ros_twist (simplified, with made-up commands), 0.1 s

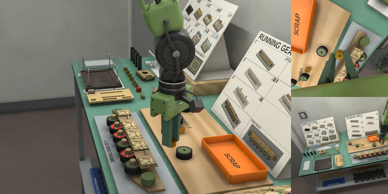R 857 -182 86, 0 0 -100, -78 -62 0, 24. Base. Camera 559 -1020 580, 25 89 -39, 96 -27 0

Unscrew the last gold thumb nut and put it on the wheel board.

twist: {linear: {x: 0.073, y: -0.030, z: -0.043}, angular: {x: 0.00, y: 0.01, z: -0.71}}
gripper: {position: 0.000}
cmd_vel: {linear: {x: 0.000, y: 0.000}, angular: {z: 0.00}}
